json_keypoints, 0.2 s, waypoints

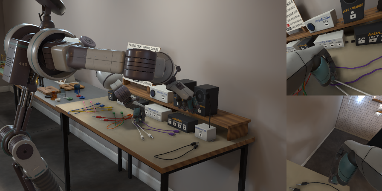R 577 -512 1040, 26 0 -97, -1 -100 0, 20, tips 24 30 133, 25 87 135, 9 54 93. L 673 25 811, 9 -18 -98, -89 -46 0, 0, tips 24 -50 132, 28 -63 134, 8 -56 78. Base. Camera -589 -1731 1571, 57 78 -26, 81 -59 0
{"right": {"points": [545.3, -511.8, 1155.8, 576.7, -492.1, 1039.9, 576.4, -532.4, 1040.0], "thumb": [24.0, 29.7, 133.4], "index": [25.3, 86.6, 135.5], "middle": [8.7, 54.2, 93.2]}, "left": {"points": [662.4, 46.8, 928.1, 664.3, 20.1, 810.7, 682.1, 29.2, 810.6], "thumb": [24.4, -50.4, 132.0], "index": [28.4, -63.1, 133.6], "middle": [8.4, -55.9, 78.5]}, "base": [0.0, 0.0, 0.000]}

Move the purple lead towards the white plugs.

{"right": {"points": [545.3, -511.8, 1155.9, 576.6, -492.0, 1040.0, 576.4, -532.5, 1040.1], "thumb": [24.0, 29.3, 133.3], "index": [24.7, 87.2, 134.9], "middle": [8.7, 54.2, 93.3]}, "left": {"points": [660.9, 45.0, 941.1, 663.2, 18.4, 823.7, 680.9, 27.8, 823.6], "thumb": [28.8, -75.1, 115.7], "index": [33.7, -39.9, 116.8], "middle": [8.4, -56.0, 78.4]}, "base": [0.0, 0.2, 0.000]}
